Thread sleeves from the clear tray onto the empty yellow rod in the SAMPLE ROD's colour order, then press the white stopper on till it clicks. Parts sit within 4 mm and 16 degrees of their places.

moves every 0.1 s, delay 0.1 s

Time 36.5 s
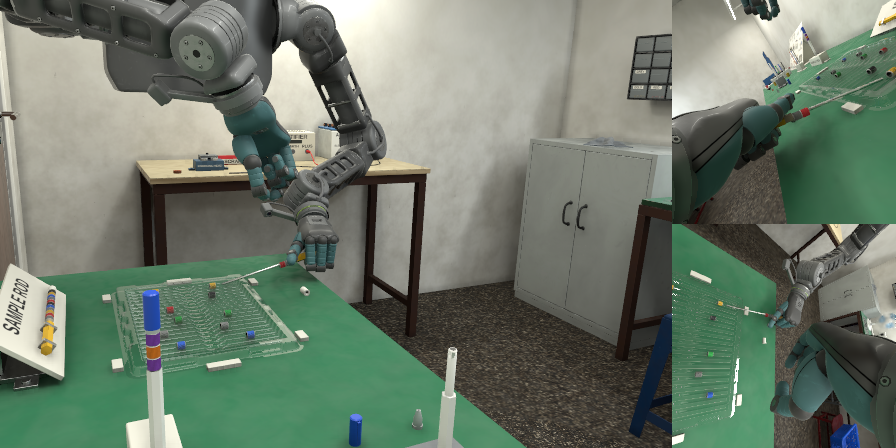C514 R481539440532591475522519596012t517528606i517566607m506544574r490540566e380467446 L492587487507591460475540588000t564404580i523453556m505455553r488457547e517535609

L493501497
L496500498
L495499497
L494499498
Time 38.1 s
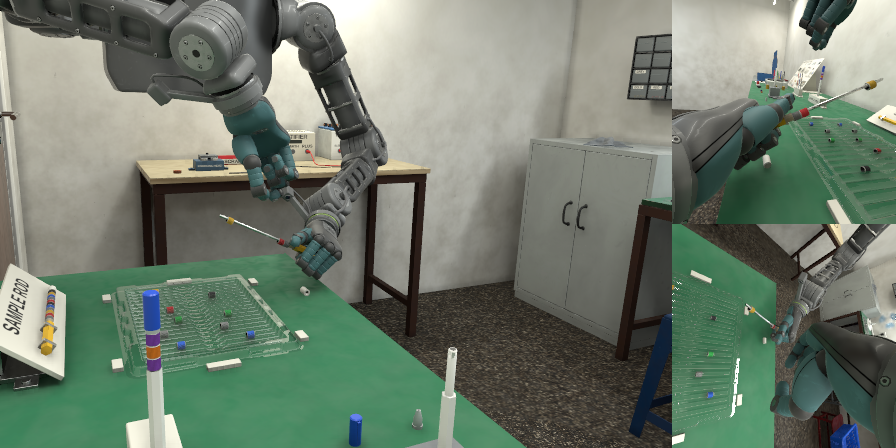C514 R480539440532591475522519596012t517528606i517566607m506544574r490540566e379467446 L486578466447563443449530581000t564404580i523453556m505455553r488457547e522538596

L523502463502500493500
L524509468506499481500
L525512473508498471500e516492464
L523514481509498466500e512493470
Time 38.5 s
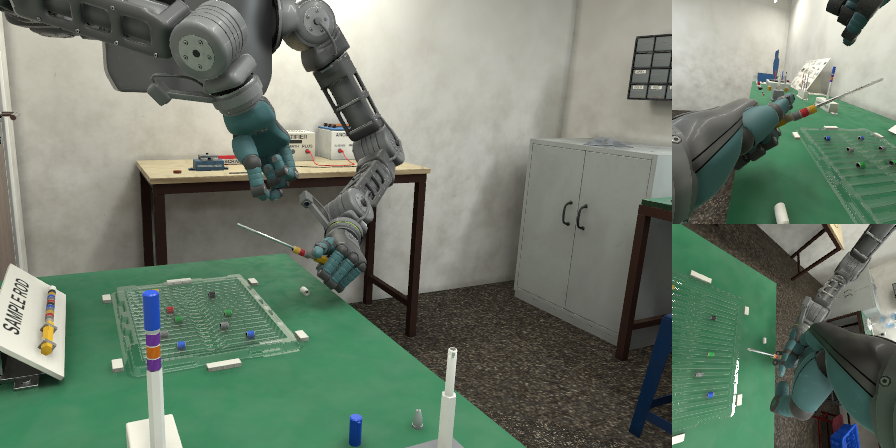C514 R481539440532591475522519596012t517528606i517566607m506544574r490540566e380467446 L497581451458573446454533582000t564404580i523453556m505455553r488457547e529535581

L520513489509499465500
L514510497508500469500
L509507501506500475500
L503505501504500484500
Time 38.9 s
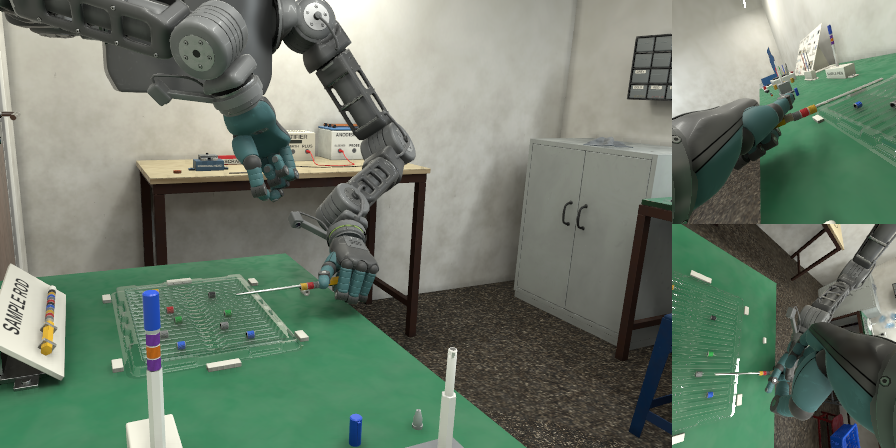C514 R480539440532591475522519596012t517528606i517566607m506544574r490540566e379467446 L506586448496590457470541587000t564404580i523453556m505455553r488457547e531534573

L498503499502500492500
L497501498501500497500
hold
hold
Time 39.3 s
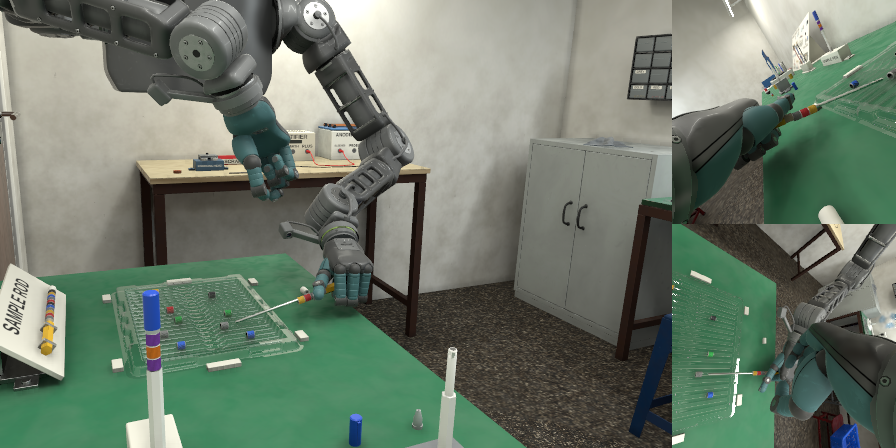C514 R480539440532591475522519596012t517528606i517566607m506544574r490540566e379467446 L506587448506591459475541588000t564404580i523453556m505455553r488457547e530535572

hold
L496501499
L492502497
L491502497
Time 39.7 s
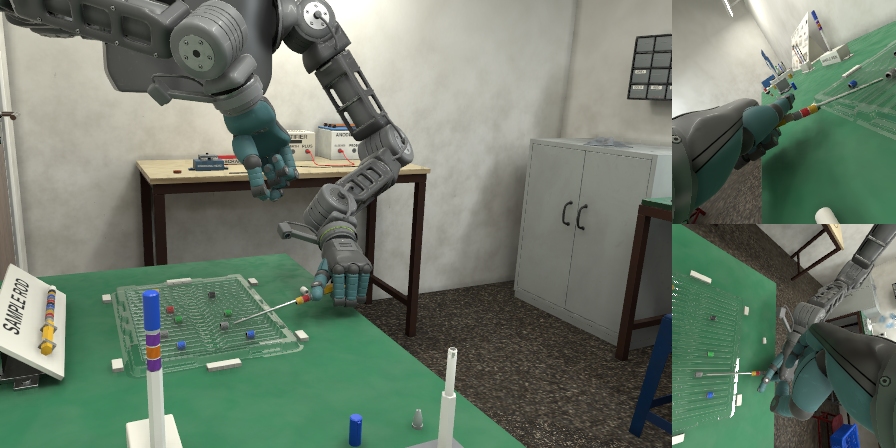C514 R480539440532591475522519596012t517528606i517566607m506544574r490540566e379467446 L505588447506591459475541588000t564404580i523453556m505455553r488457547e529536571

L492501497
L495500497
L496499497
L495499498
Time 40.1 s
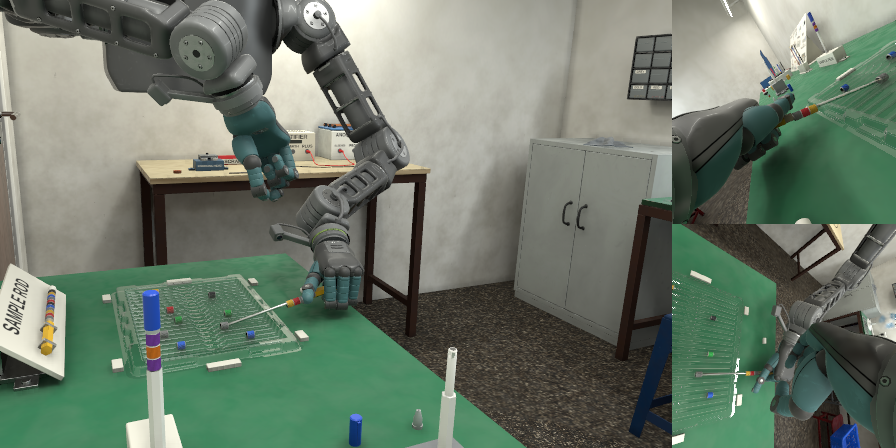C514 R480539440532591475522519596012t517528606i517566607m506544574r490540566e379467446 L502588446506591459475541588000t564404580i523453556m505455553r488457547e527537570

L494500499
L492499498
L492498496500500502500e498500495
L492495495497500511500e500499499
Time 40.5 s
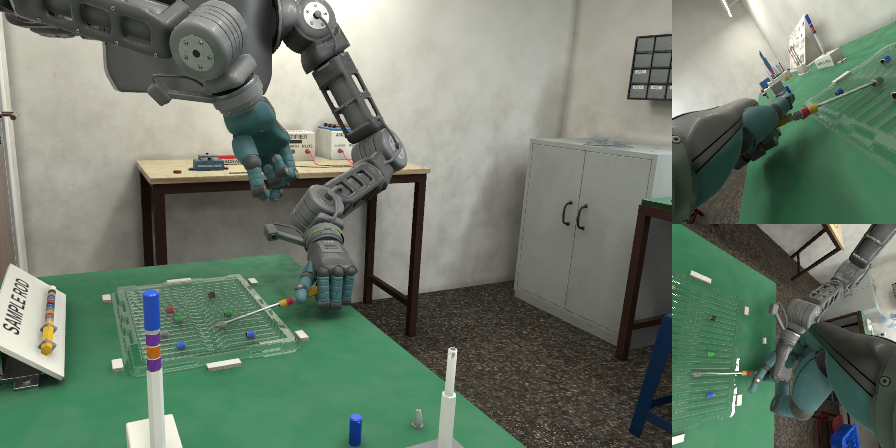C514 R480539440532591475522519596012t517528606i517566607m506544574r490540566e379467446 L499587445505591459475541588000t564404580i523453556m505455553r488457547e526537568

L493493496494499521500e501500506
L495491497493500529500
L497489497492501533500
L503486495491501535500
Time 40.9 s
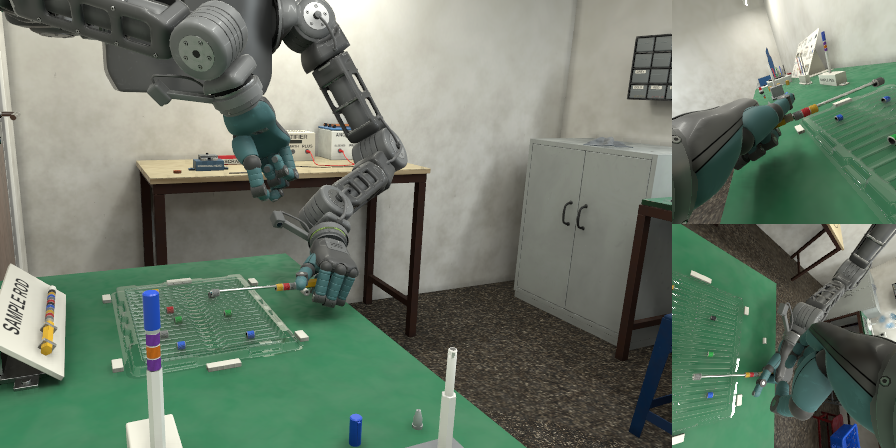C514 R480539440532591475522519596012t517528606i517566607m506544574r490540566e379467446 L495583443473583451460537584000t564404580i523453556m505455553r488457547e527537572

L506486495491501533500
L512488495493501525500
L516493496496501514500
L520498496499500503500
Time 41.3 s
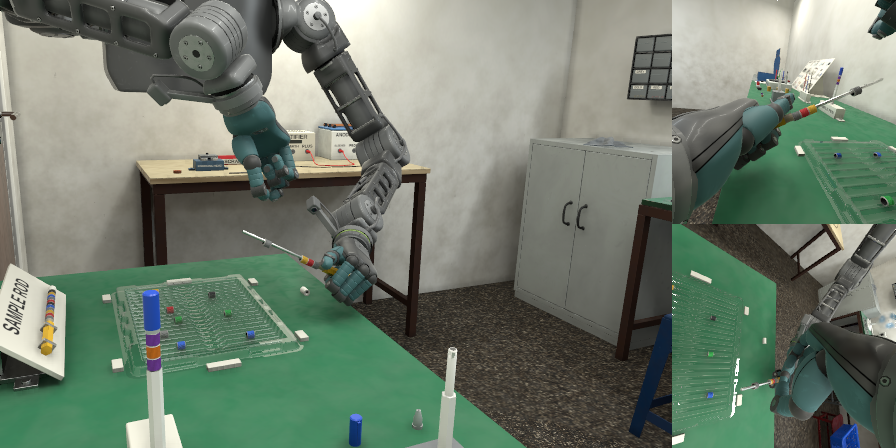C514 R480539440532591475522519596012t517528606i517566607m506544574r490540566e379467446 L499578441446563443449529581000t564404580i523453556m505455553r488457547e529535573

L521502497501500493500
L522509498505499481500
L523512499508498471500e512490492
L521513501509498466500
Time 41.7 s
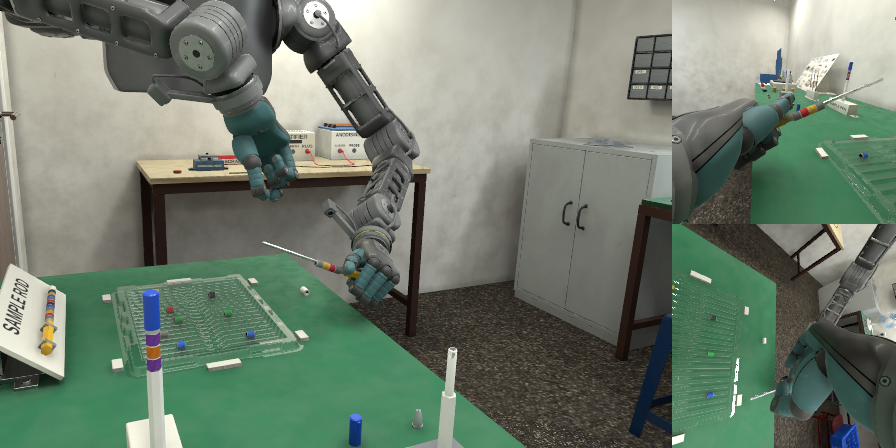C514 R480539440532591475522519596012t517528606i517566607m506544574r490540566e379467446 L508582440463576447455535582000t564404580i523453556m505455553r488457547e534532571

L519512502509499466500
L514510502508500470500
L509508502506500475500
L503505500504500484500
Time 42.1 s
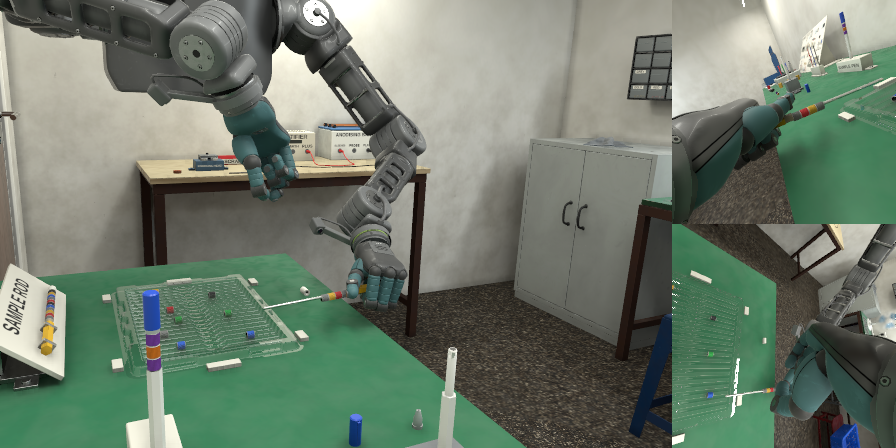C514 R480539440532591475522519596012t517528606i517566607m506544574r490540566e379467446 L516586441499590457471541587000t564404580i523453556m505455553r488457547e535530567

L497503499503500492500
hold
L499500499501500499500
hold
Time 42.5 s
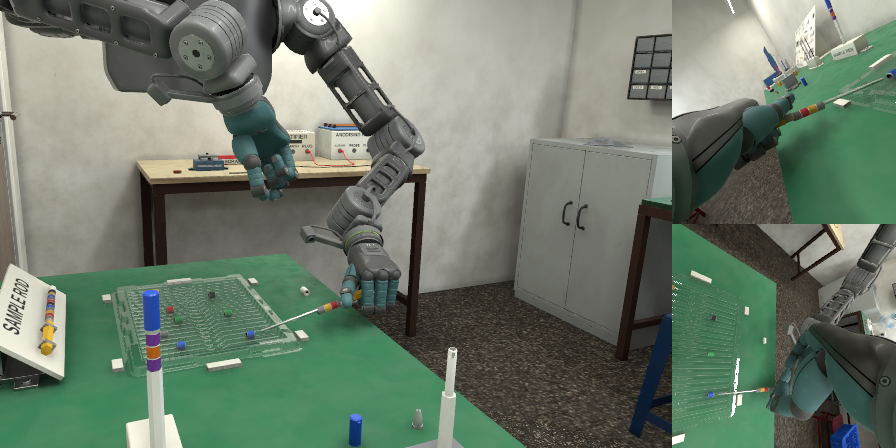C514 R480539440532591475522519596012t517528606i517566607m506544574r490540566e380467446 L516587441506591460475540588000t564404580i523453556m505455553r488457547e535530566

hold
L496501499
L492502497
L491503496
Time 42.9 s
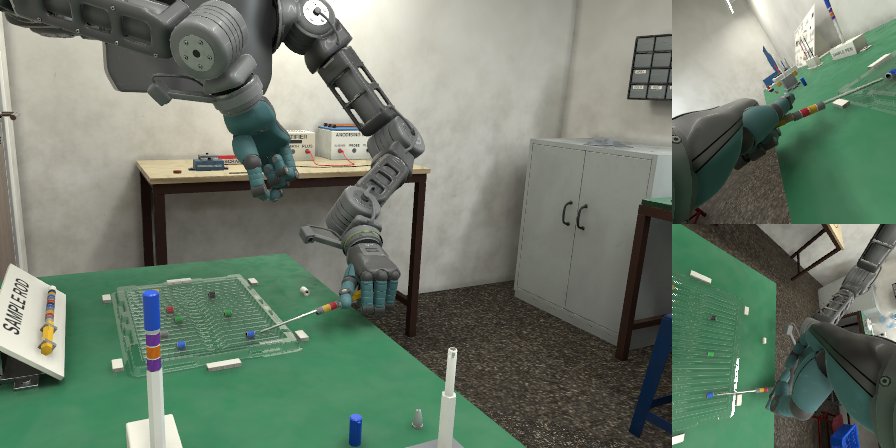C514 R480539440532591475522519596012t517528606i517566607m506544574r490540566e379467446 L515587441506591460475540588000t564404580i523453556m505455553r488457547e534531565

L493502497
L495500498499500500500e499500497
L496499498
L495499498
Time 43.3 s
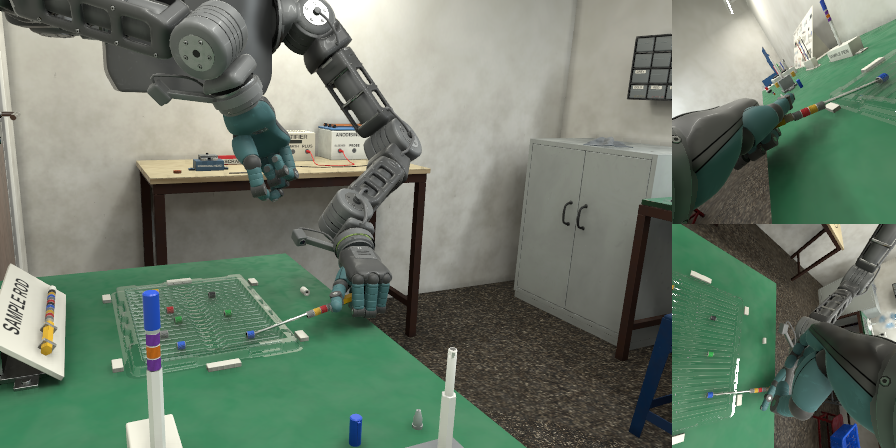C514 R480539440532591475522519596012t517528606i517566607m506544574r490540566e379467446 L512588439506591459475541588000t564404580i523453556m505455553r488457547e533531563

L494499498
L492499498
L491498496500500502500
L490495497497500511500
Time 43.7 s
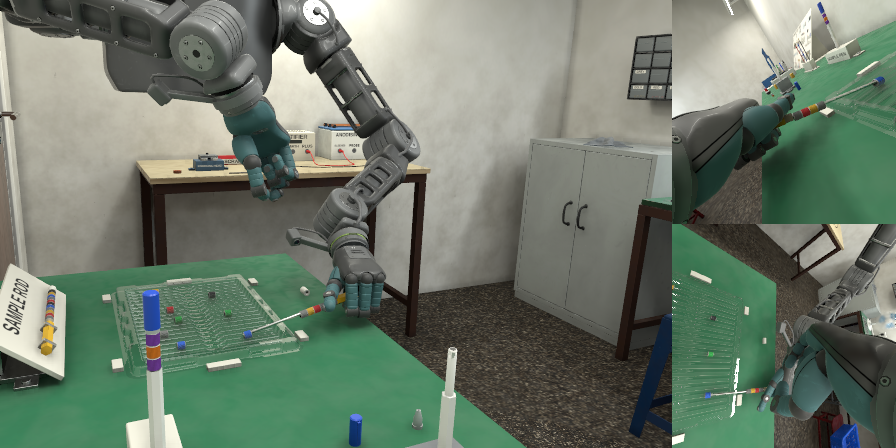C514 R480539440532591475522519596012t517528606i517566607m506544574r490540566e379467446 L509587438505591459474541588000t564404580i523453556m505455553r488457547e531532562

L490493500494500521500
L487491509493500529500
L484489517492501533500
L481487526491501535500
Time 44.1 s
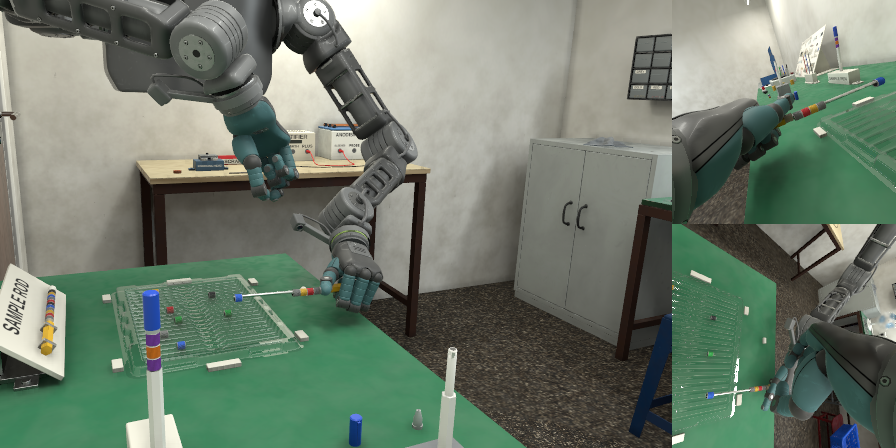C514 R480539440532591475522519596012t517528606i517566607m506544574r490540566e379467446 L502583441473582450460537584000t564404580i523453556m505455553r488457547e531534570

L481487533491501533500
L482489539493501525500
L484493541495501514500
L487499542499501503500
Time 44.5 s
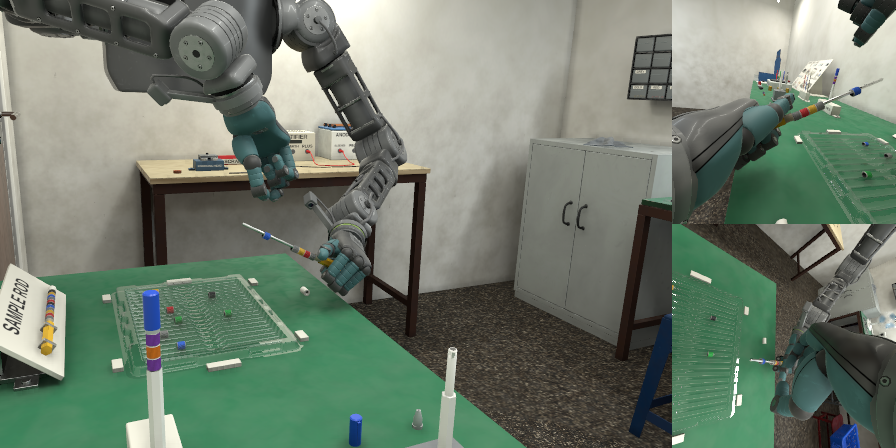C514 R480539440532591475522519596012t517528606i517566607m506544574r490540566e379467446 L493578455446562443449530581000t564404580i523453556m505455553r488457547e526537588

L490504541502500493500e494496538
L496509538505499481500e497494532
L499512534507499472500e498494524
L504513526509499467500e501495513
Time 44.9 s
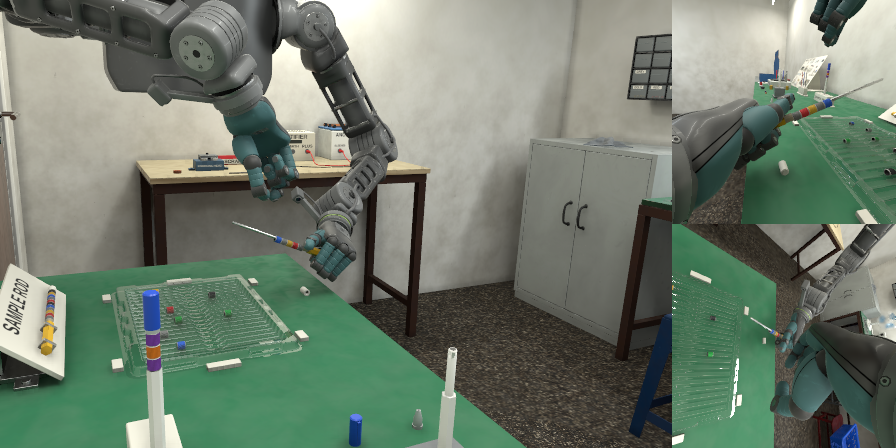C514 R480539440532591475522519596012t517528606i517566607m506544574r490540566e379467446 L491581472462576447456535582000t564404580i523453556m505455553r488457547e524535601

L507513518509499466500e502498503
L509511509508500470500
L507508504506500475500
L503505500504500484500
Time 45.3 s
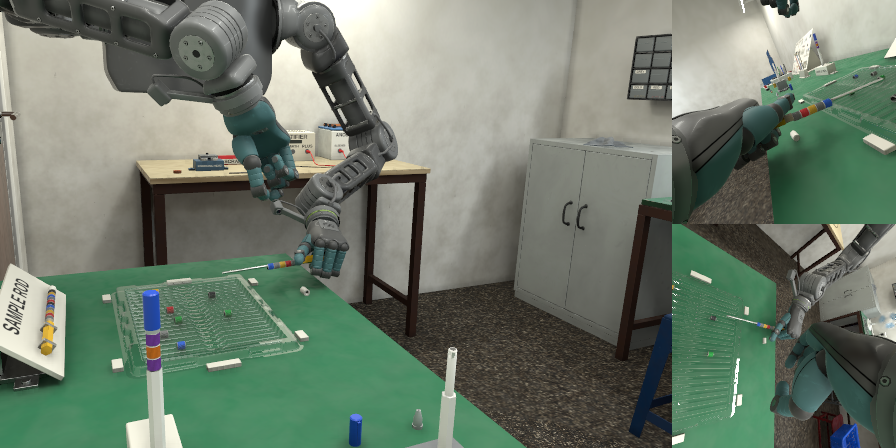C514 R480539440532591475522519596012t517528606i517566607m506544574r490540566e379467446 L495586477499590457472541587000t564404580i523453556m505455553r488457547e524535601

L498503499503500491500
L497501499
hold
hold
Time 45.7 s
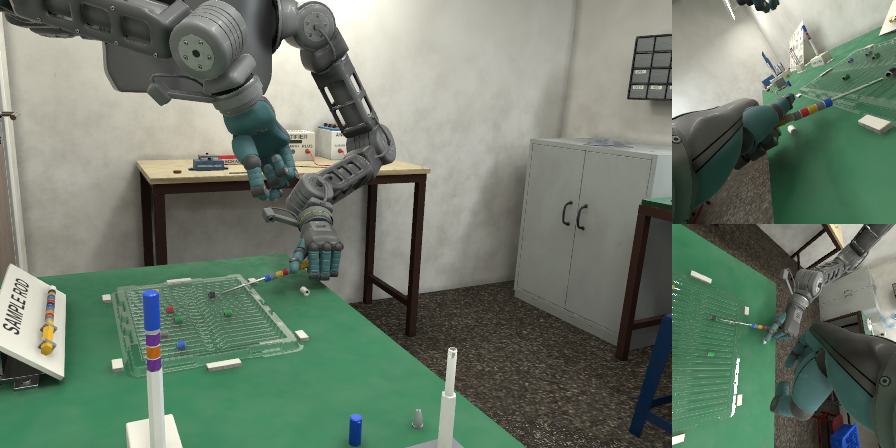C514 R480539440532591475522519596012t517528606i517566607m506544574r490540566e379467446 L495587477506591460475541588000t564404580i523453556m505455553r488457547e523536599

L496500498
L492501496
L491502496
L493501497
L495500498
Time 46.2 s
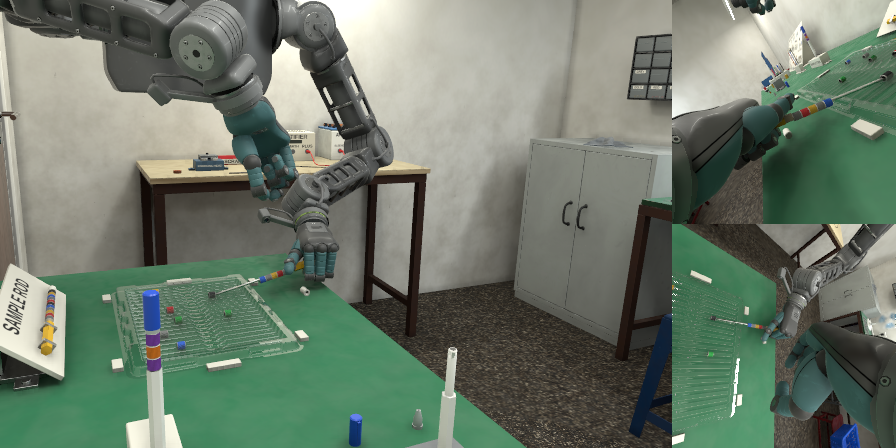C514 R480539440532591475522519596012t517528606i517566607m506544574r490540566e379467446 L492588476506591460475541588000t564404580i523453556m505455553r488457547e521538598

L495499497
L494500498
L494500499
L493499498
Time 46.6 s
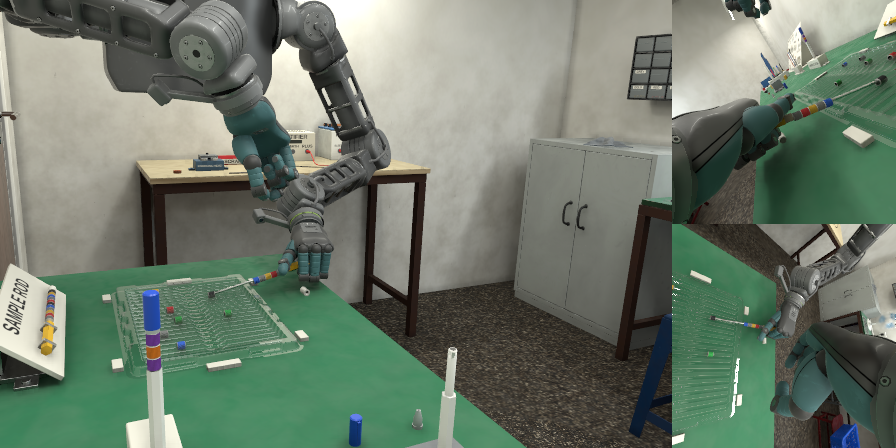C514 R480539440532591475522519596012t517528606i517566607m506544574r490540566e379467446 L490588475506591460475541588000t564404580i523453556m505455553r488457547e519539597

L492498496500500502500
L490496495498500511500e501500498
L489493496496500522500e504497503
L489490495495500531500e506496505
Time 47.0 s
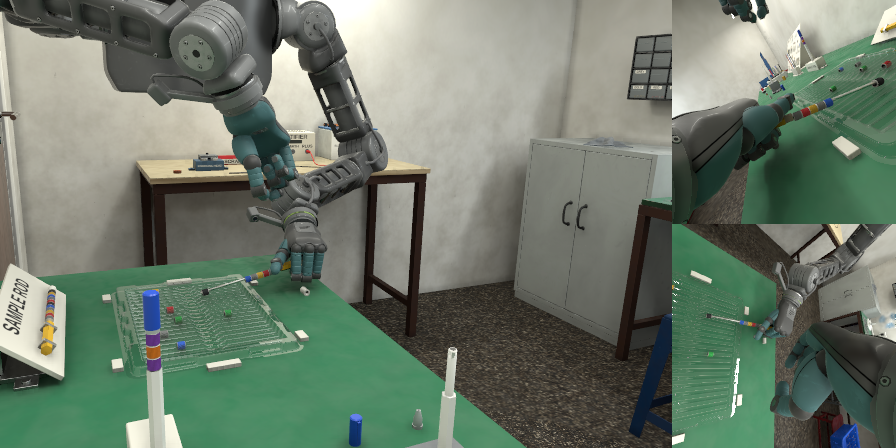C514 R480539440532591475522519596012t517528606i517566607m506544574r490540566e379467446 L486586473497591458471540587000t564404580i523453556m505455553r488457547e519539597

L488489493495500535500e505496503
L486487490494502536500
L486485488494503534500
L490487486495502525500
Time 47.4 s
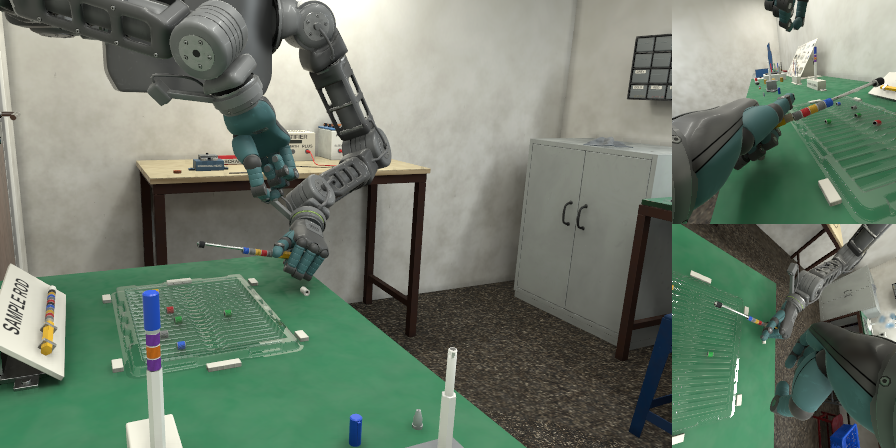C514 R480539440532591475522519596012t517528606i517566607m506544574r490540566e379467446 L479581469455575451455529585000t564404580i523453556m505455553r488457547e521538597

L493492486497501515500
L495498486499500503500
L497503487501500493500
L502509488504498480500
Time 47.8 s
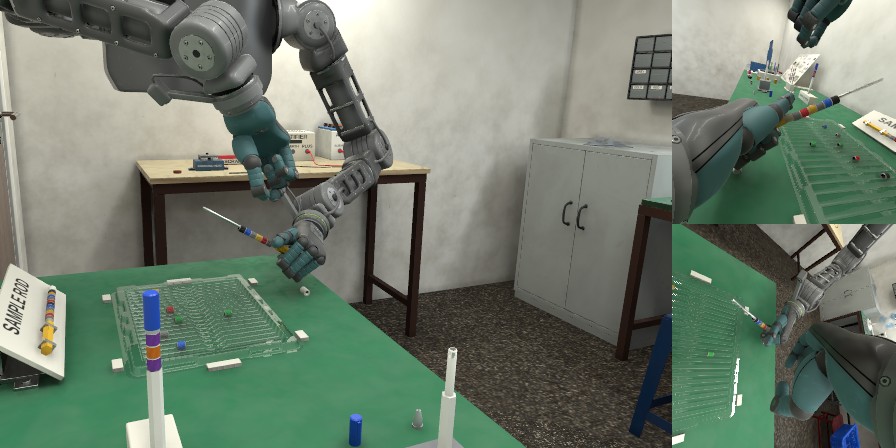C514 R480539440532591475522519596012t517528606i517566607m506544574r490540566e380467446 L476578463443565449451524584000t564404580i523453556m505455553r488457547e521539592

L506513491506497470500e495506484
L509513494506498465500
L511512497506499465500
L511510499505499468500
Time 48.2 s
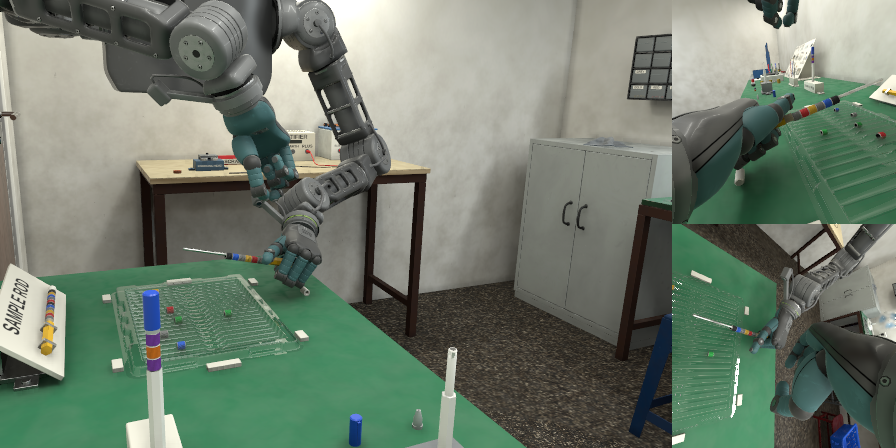C514 R480539440532591475522519596012t517528606i517566607m506544574r490540566e379467446 L480584460476585454462535586000t564404580i523453556m505455553r488457547e518541585

L509508500503500474500
L503505500502500483500
L499503499502500491500
L497501499
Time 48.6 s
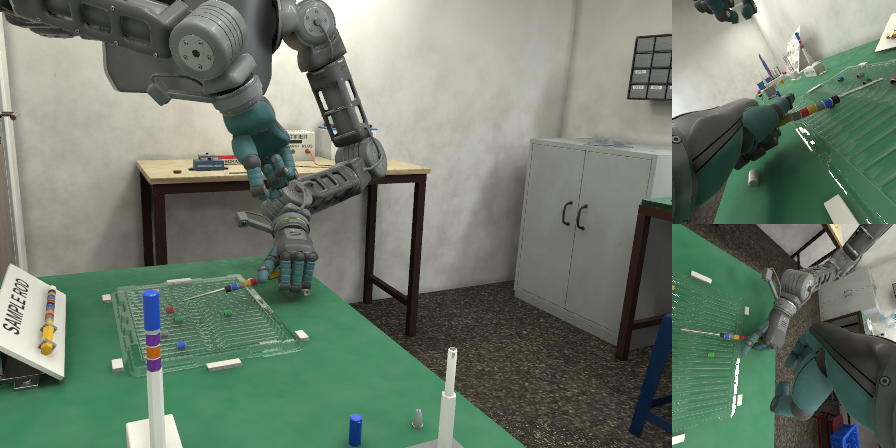C514 R480539440532591475522519596012t517528606i517566607m506544574r490540566e379467446 L484587460505591459474541587000t564404580i523453556m505455553r488457547e516543582

hold
hold
L496500499
L492501497
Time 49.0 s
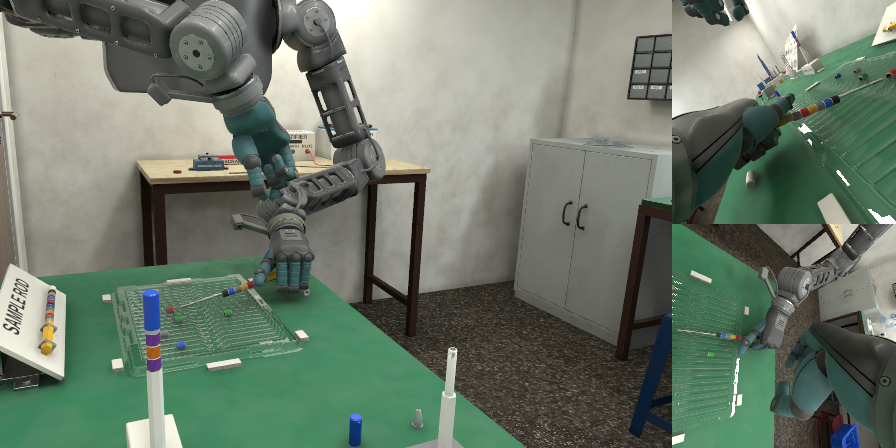C514 R480539440532591475522519596012t517528606i517566607m506544574r490540566e379467446 L483587460506591459475541588000t564404580i523453556m505455553r488457547e515543582

L491502496
L493501496
L495500497
L495499497
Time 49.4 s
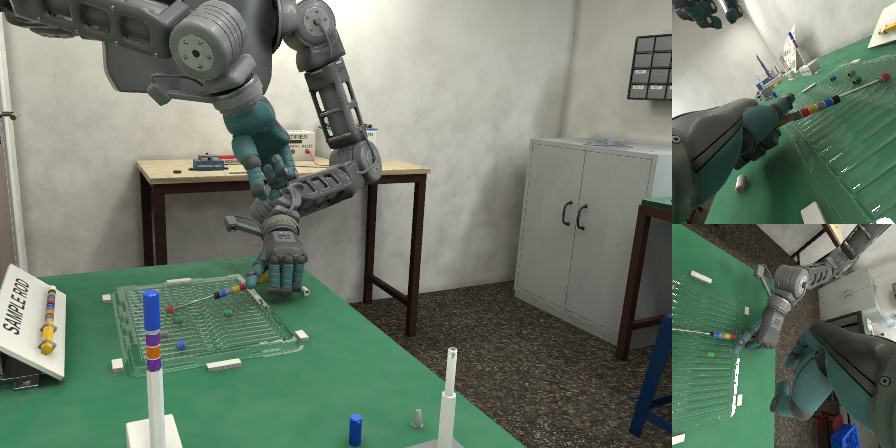C514 R480539440532591475522519596012t517528606i517566607m506544574r490540566e379467446 L480588459506591459475541588000t564404580i523453556m505455553r488457547e513544580

L495499498e500500496
L494499499
L493499498
L491498497500500502500
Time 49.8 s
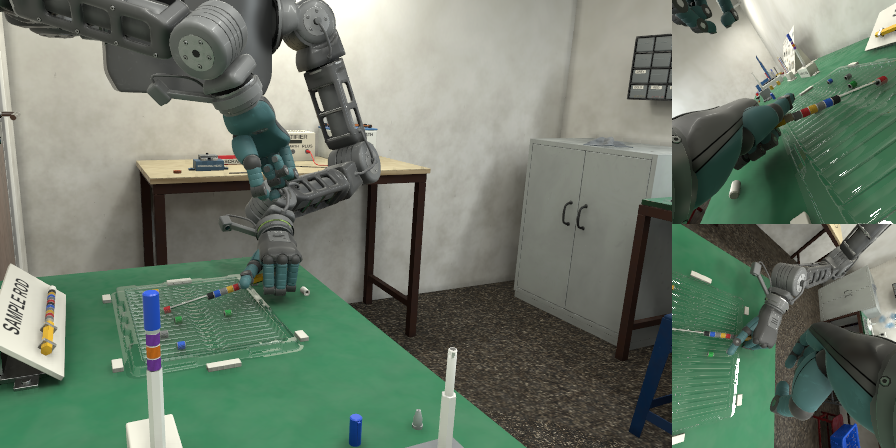C514 R480539440532591475522519596012t517528606i517566607m506544574r490540566e379467446 L478587458506591459475541588000t564404580i523453556m505455553r488457547e512545579

L491496496498500511500
L492493496496500522500
L494491494495500530500
L494489490495501534500
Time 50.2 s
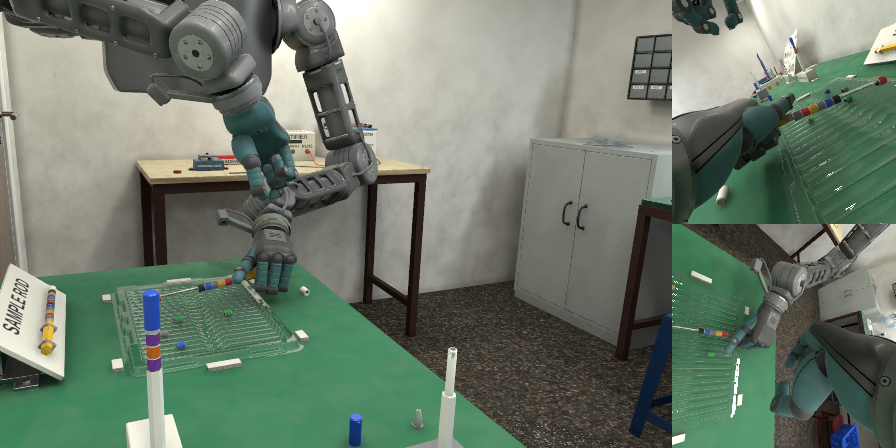C514 R480539440532591475522519596012t517528606i517566607m506544574r490540566e379467446 L473585456487589456467538586000t564404580i523453556m505455553r488457547e512545580

L497487486494502536500e513494498
L500485483494503535500
L506488482496502526500
L510493482497501515500
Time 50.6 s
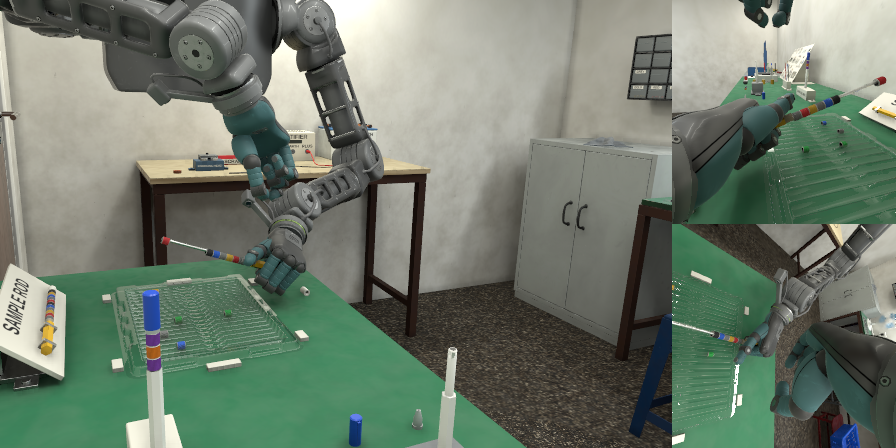C514 R480539440532591475522519596012t517528606i517566607m506544574r490540566e379467446 L471579450447568450453525584000t564404580i523453556m505455553r488457547e517542578

L512498482499500503500
L515503483501499493500
L518508484504498480500
L519513487505498470500
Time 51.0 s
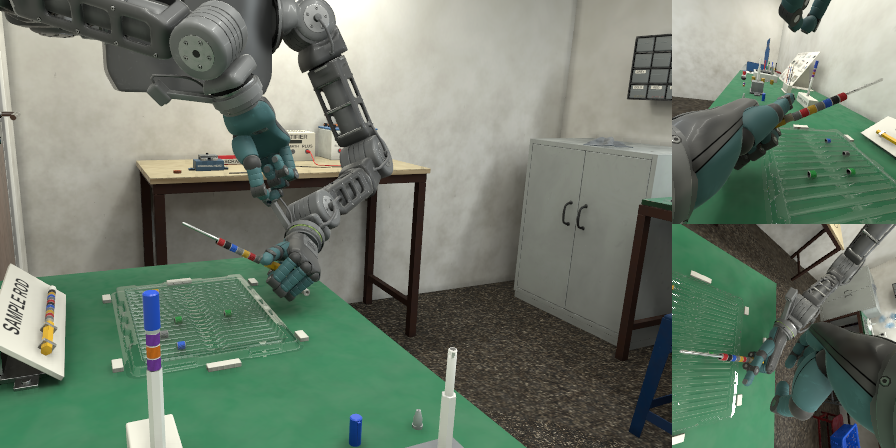C514 R480539440532591475522519596012t517528606i517566607m506544574r490540566e380467446 L477579442447568449452525584000t564404580i523453556m505455553r488457547e520541571

L517514491506498464500e499499482
L516513495506498464500e499499483
L514509498505499468500
L510507500504500474500
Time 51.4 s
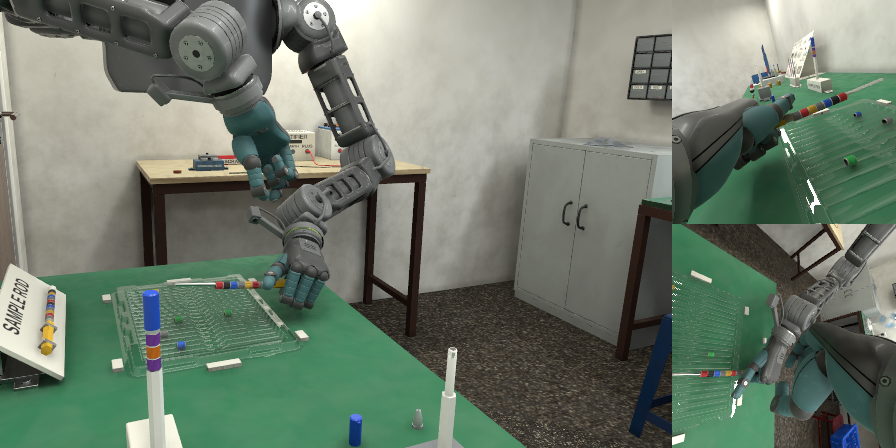C514 R480539440532591475522519596012t517528606i517566607m506544574r490540566e379467446 L486585439487589456466538586000t564404580i523453556m505455553r488457547e519540564

L503505500503501483500
L498503499502500491500
hold
L498500500
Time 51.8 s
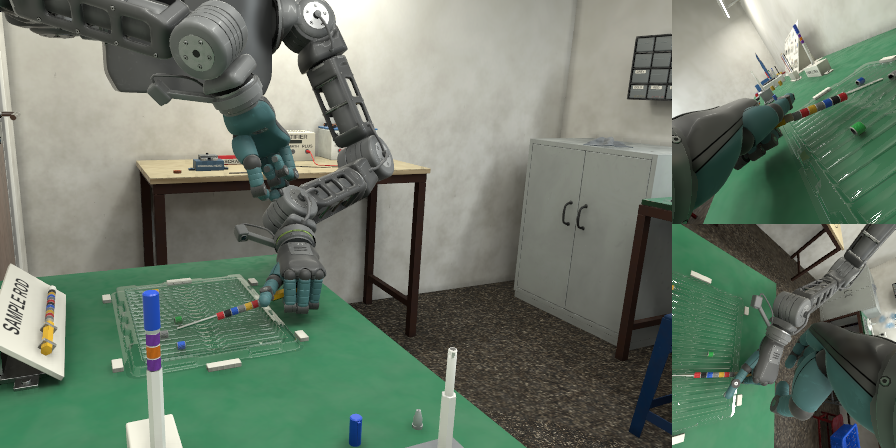C514 R480539440532591475522519596012t517528606i517566607m506544574r490540566e379467446 L488587439506591460475541588000t564404580i523453556m505455553r488457547e517541562

hold
hold
L495501498
L491502497
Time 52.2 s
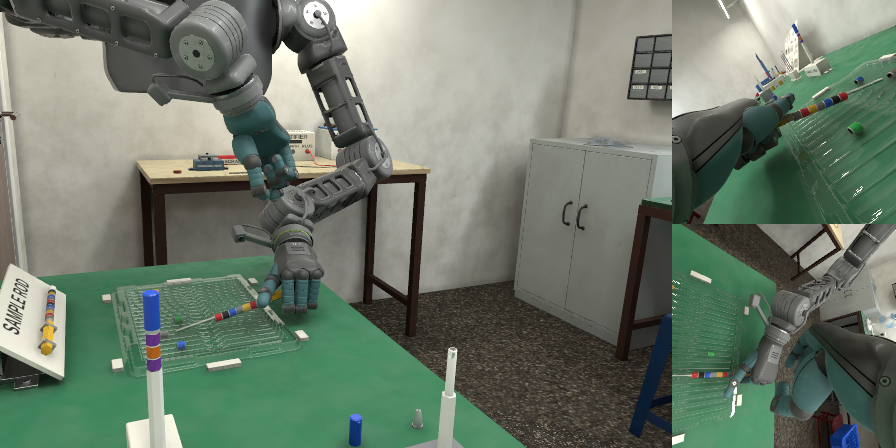C514 R480539440532591475522519596012t517528606i517566607m506544574r490540566e379467446 L488587439506591460475541588000t564404580i523453556m505455553r488457547e517541562

L491502497
L493501497
L495500497
L495499497
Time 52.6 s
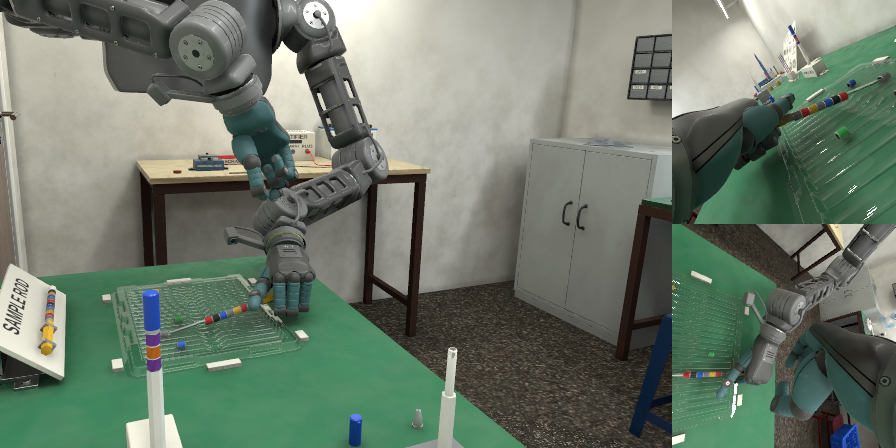C514 R480539440532591475522519596012t517528606i517566607m506544574r490540566e379467446 L484588438506591460475540588000t564404580i523453556m505455553r488457547e514542560

L495499498
L495499499
L493499498
L492498497500501502500
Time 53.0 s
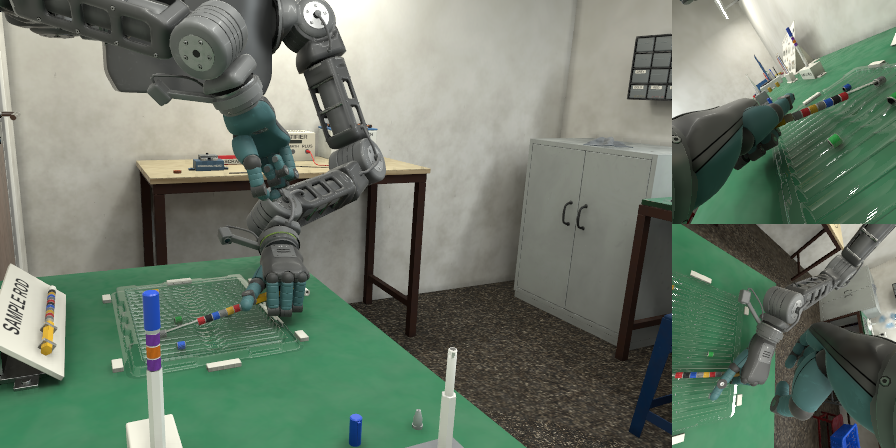C514 R480539440532591475522519596012t517528606i517566607m506544574r490540566e379467446 L482588437506591460475541588000t564404580i523453556m505455553r488457547e513542559

L491496496498500512500
L492493497496499522500e503500506
L494491498495500530500
L497489496494501534500
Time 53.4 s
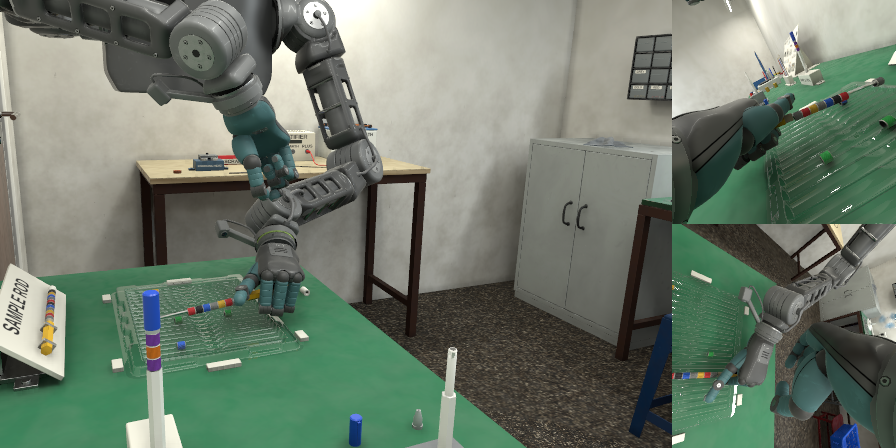C514 R480539440532591475522519596012t517528606i517566607m506544574r490540566e379467446 L477586436488589456466538586000t564404580i523453556m505455553r488457547e513542561

L500487495494502536500
L503486496494503535500
L510488496495502526500
L515492495497501515500
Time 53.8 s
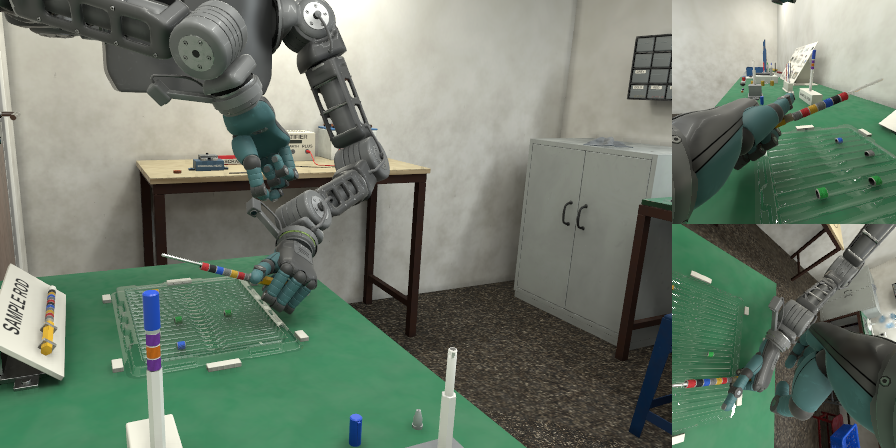C514 R480539440532591475522519596012t517528606i517566607m506544574r490540566e379467446 L476579434447568449453526584000t564404580i523453556m505455553r488457547e519540563

L517498495500500503500
L518503496501500493500
L520509497504499480500e507495495
L522513498505497470500e503497493
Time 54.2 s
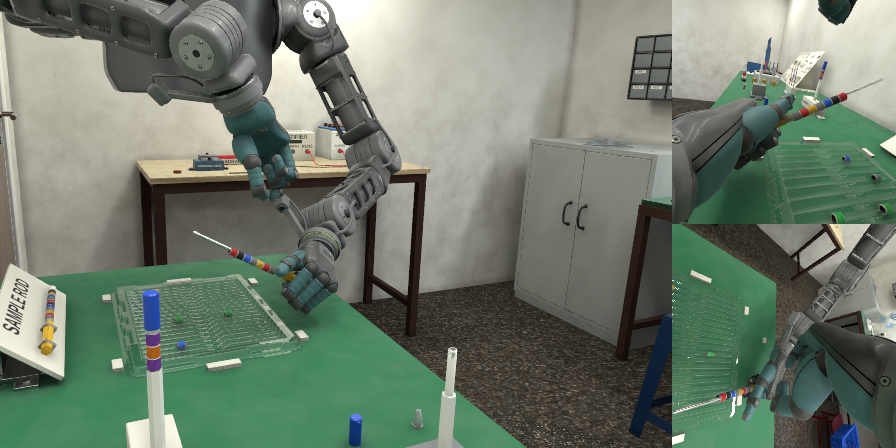C514 R480539440532591475522519596012t517528606i517566607m506544574r490540566e379467446 L484579432447568449452526584000t564404580i523453556m505455553r488457547e523537562

L520513499506497465500e499498492
L517512500506498465500
L514509500505500468500
L510508501503501474500
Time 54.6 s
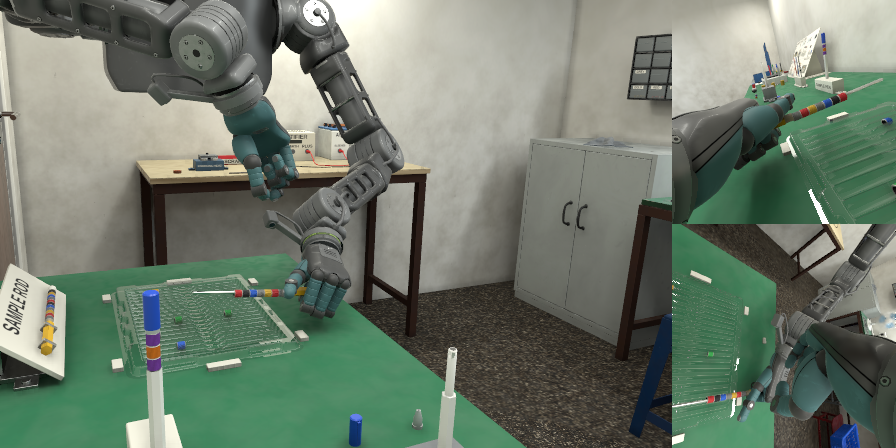C514 R480539440532591475522519596012t517528606i517566607m506544574r490540566e379467446 L493585432486589456466538586000t564404580i523453556m505455553r488457547e522537558

L504505500502500483500
L498503499502500491500
hold
L499500499
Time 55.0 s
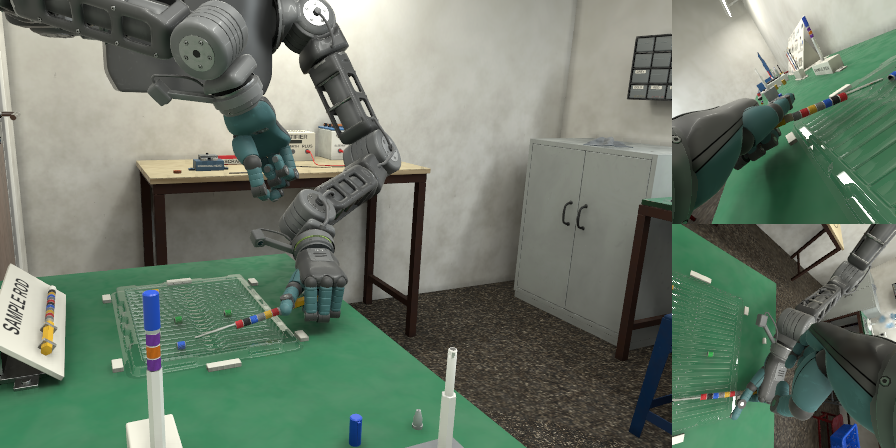C514 R480539440532591475522519596012t517528606i517566607m506544574r490540566e379467446 L495587432505591459475541588000t564404580i523453556m505455553r488457547e521537556

hold
hold
L499494501500500500500
L497489502
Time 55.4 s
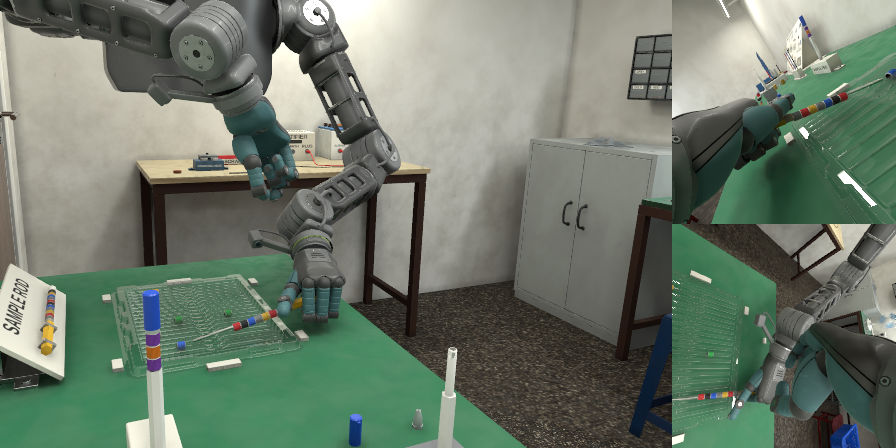C514 R480539440532591475522519596012t517528606i517566607m506544574r490540566e379467446 L495587432505591459475541588000t564404580i523453556m505455553r488457547e521537556

L492485508
L486486514e504500507
L481497516
L480510514
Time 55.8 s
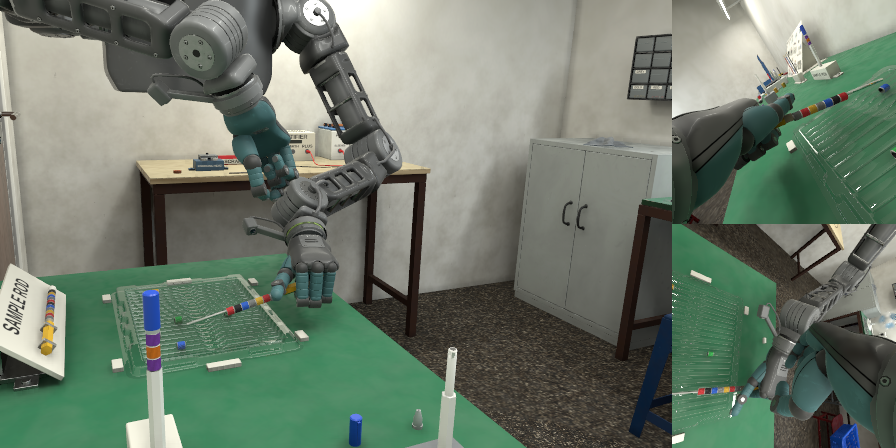C514 R480539440532591475522519596012t517528606i517566607m506544574r490540566e379467446 L491581436506591459475541588000t564404580i523453556m505455553r488457547e522537559

L483516508
L490513503
L497507500
L500503500
